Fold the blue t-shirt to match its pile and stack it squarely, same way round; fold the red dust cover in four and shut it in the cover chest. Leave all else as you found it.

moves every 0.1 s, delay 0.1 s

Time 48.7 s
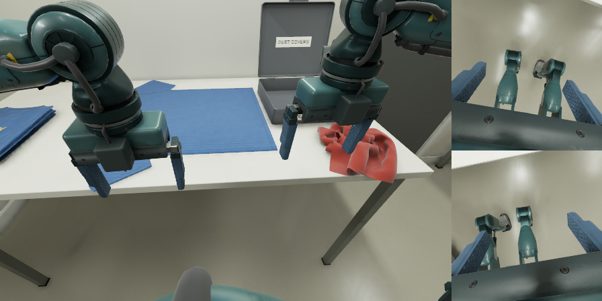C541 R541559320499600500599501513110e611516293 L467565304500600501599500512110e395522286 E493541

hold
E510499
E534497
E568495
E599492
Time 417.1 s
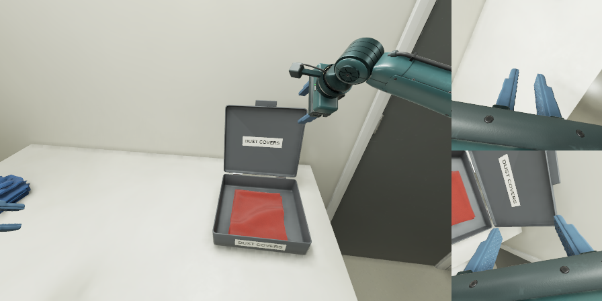C534 R556555389490570571510430570075e613533298 L405576311531574559517557420024e370565212 E489534

R492501521502497502500e490504511
R492503521502497502500e490503510
R492504521501497503500
R492504520501497503500
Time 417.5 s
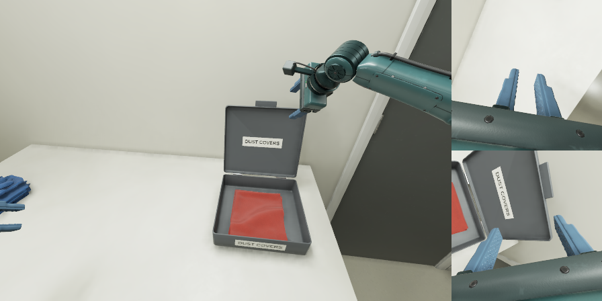C534 R552556399484568572509429569075e608534303 L405576311531574559517557420024e370565212 E489534

R492505520501497503500
R492506520501497502500
R491507521501497502500
R491508521501498503500
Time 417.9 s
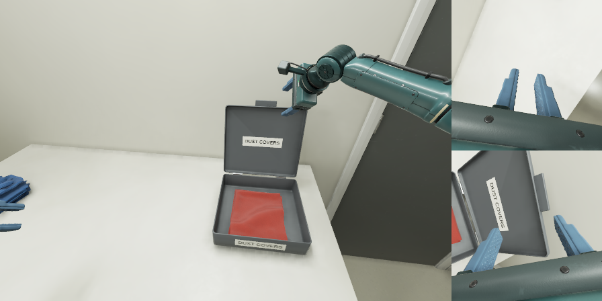C534 R548558408478566572509428569075e602535308 L405576311531574559517557420024e370565212 E489534

R491507520501498503500
R491507519502497503500
R492507517
R493507515501498502500
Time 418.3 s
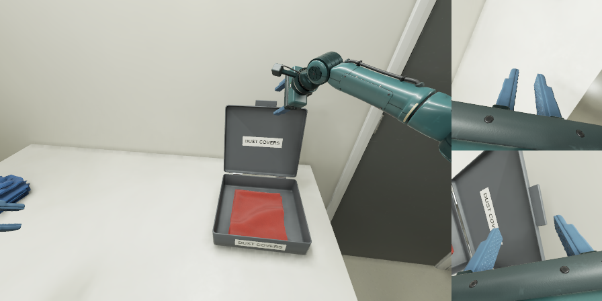C534 R544561417472564572509427568075e595538313 L405576311531574559517557420024e370565212 E489534

R494505512
R496504508500499501500
R497503506
hold
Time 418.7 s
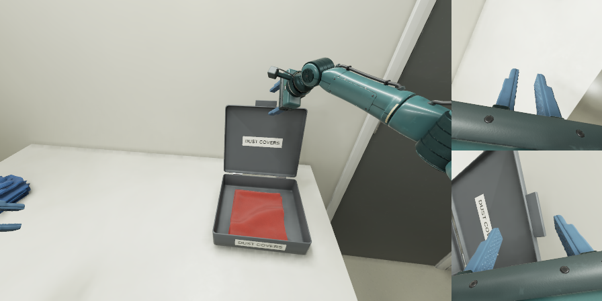C534 R542563422469563571509427568075e590540316 L405576311531574559517557420024e370565212 E489534

hold
hold
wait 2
R500500502
R500502503
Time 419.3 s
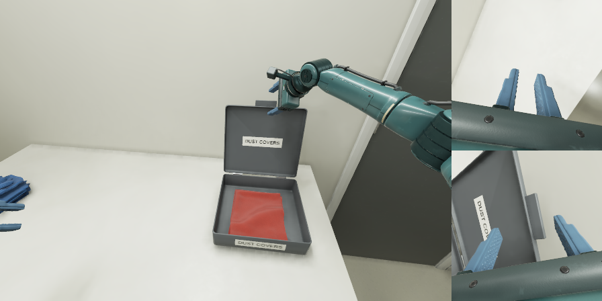C534 R541564423469563571509427568075e589540316 L405576311531574559517557420024e370565212 E489534

R500503504
R500504505
R500504505
R500504505
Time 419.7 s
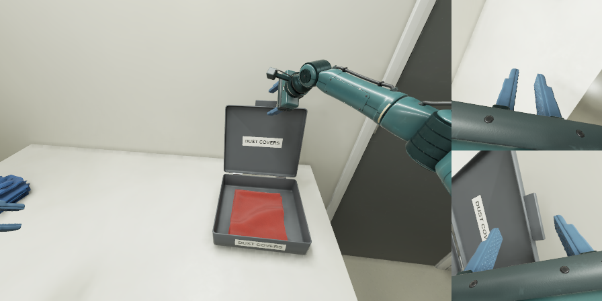C534 R541565425469563571509427568075e587541317 L405576311531574559517557420024e370565212 E489534

R500503504
R500503504
R500504505
R500504505
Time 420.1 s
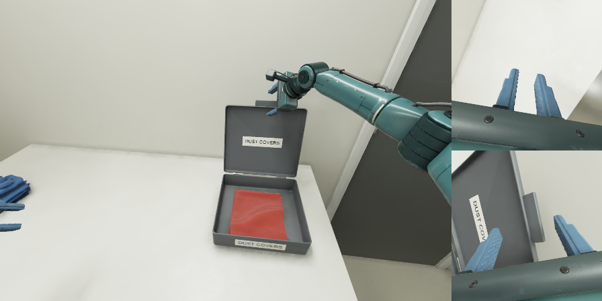C534 R541566427469563571509427568075e585541318 L405576311531574559517557420024e370565212 E489534

R501504504
R500503504
R500503504
R500504504
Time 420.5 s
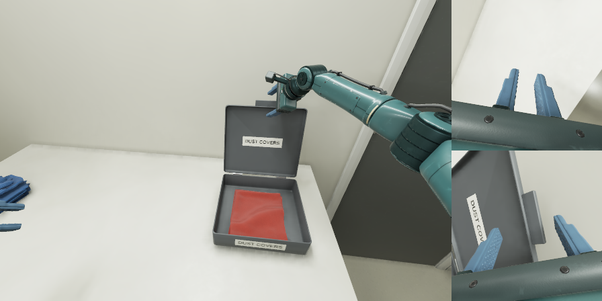C534 R542568429469563571509427568075e583542319 L405576311531574559517557420024e370565212 E489534

R500504504
R500504504
R500505504
R500505504
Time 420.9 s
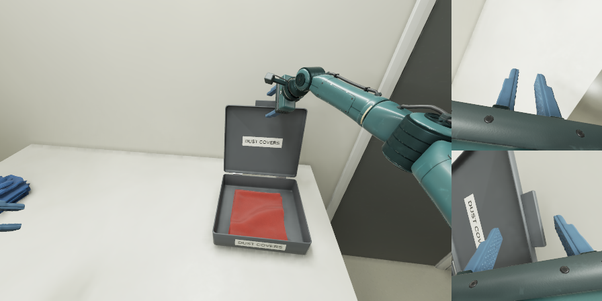C534 R541569431469562572509427568075e580543320 L405576311531574559517557420024e370565212 E489534

R500505504
R500504503
R500504503
R500504503
